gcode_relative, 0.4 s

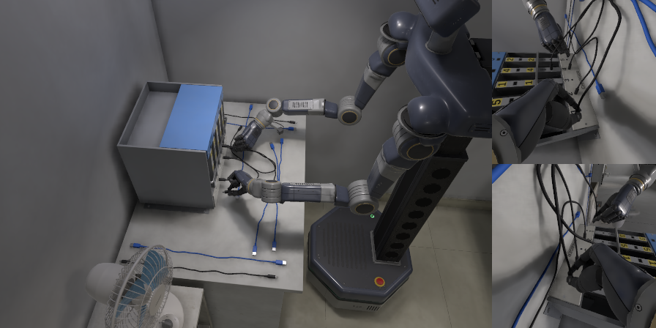R 633 -108 48, 80 2 -60, -1 100 2, 0, tips 15 36 125, 16 58 126, 7 44 66, -10 42 59, -22 40 54. L 614 137 75, 71 9 -70, -17 98 -5, 1, tips 15 -35 124, 16 -57 126, 7 -44 67, -10 -42 60, -22 -40 53. Base. Camera 437 957 1234, 9 -63 -77, -99 -12 -2

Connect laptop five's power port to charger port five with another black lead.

T1 G91 G1 X4.0 Y0.4 Z0.1 A0.1 B-0.3 C0.0 S0.0
T1 M100 (middle) 0.0 0.0 -2.2
T1 M100 (ring) 0.1 1.0 -2.1
T1 M100 (little) 0.7 1.0 -1.1
T2 G91 G1 X0.0 Y0.0 Z0.0 A0.0 B0.0 C0.0 S0.0
